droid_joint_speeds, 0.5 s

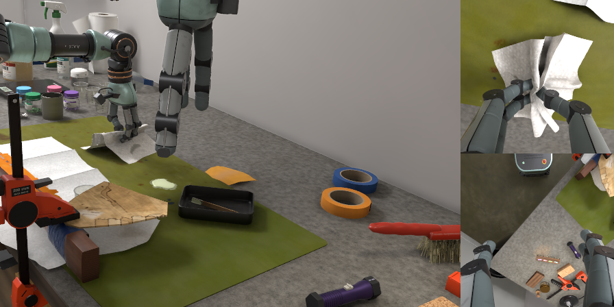R joints 104 -23 7 6 -110 -65, 631 16 359, 0 0 -100, 0 100 0, 126, tips 0 -75 146, 12 74 147, -12 74 147. L joints 20 68 42 -119 83 102, 367 783 45, 6 5 -100, -82 57 -2, 0, tips 0 6 142, 12 -9 145, -12 -8 145. Torso joints 762. Camera 706 -471 512, -4 93 -36, 99 8 9

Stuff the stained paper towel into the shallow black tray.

[0.01, 0.00, -0.01, 0.00, 0.00, 0.00, 0.00, 0.000, 0.000, 0.000, 0.000, 0.000, 0.000, 0.000, 0.000, 0.000, 0.01, -0.05, 0.37, -0.05, 0.20, 0.26, 1.00, 0.000, 0.000, 0.000, 0.000, 0.000, 0.000, 0.000, 0.000, 0.000, 0.000]
